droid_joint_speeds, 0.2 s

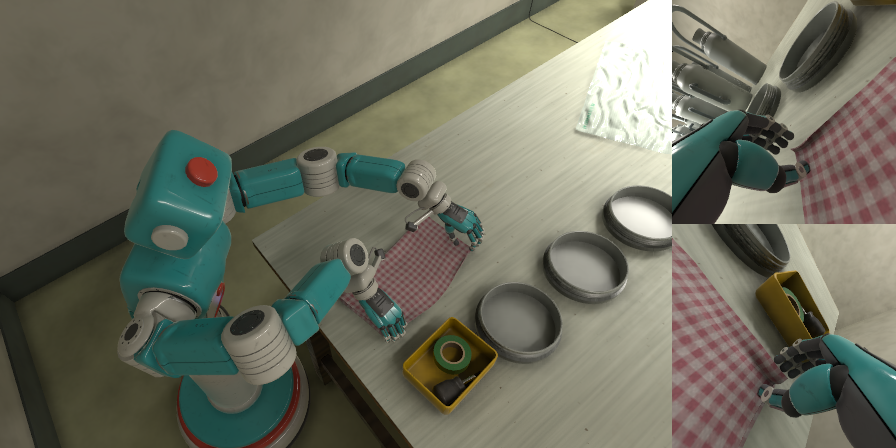R joints 132 10 -113 90 -102 87 -69, 451 -30 23, 6 -5 -100, 82 -56 7, 23, tips 10 15 82, 14 47 83, 3 47 83, -8 47 80, -18 48 72. L joints 102 32 -71 53 81 -50 -5, 578 156 25, 24 -10 -97, -89 37 -26, 22, tips 10 -15 82, 14 -47 83, 3 -47 82, -8 -47 80, -18 -49 72. Torso joints 84. Camera 482 -403 809, -16 59 -79, 98 16 -9

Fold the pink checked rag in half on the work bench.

[0.01, -0.03, -0.12, 0.00, -0.21, -0.01, 0.07, 0.64, 0.000, 0.000, 0.000, 0.000, 0.000, 0.000, 0.000, 0.000, 0.000, 0.000, 0.000, 0.000, 0.000, 0.000, 0.000, 0.03, -0.28, 0.05, -0.48, 0.08, 0.02, -0.27, 0.65, 0.000, 0.000, 0.000, 0.000, 0.000, 0.000, 0.000, 0.000, 0.000, 0.000, 0.000, 0.000, 0.000, 0.000, 0.000, 0.000]
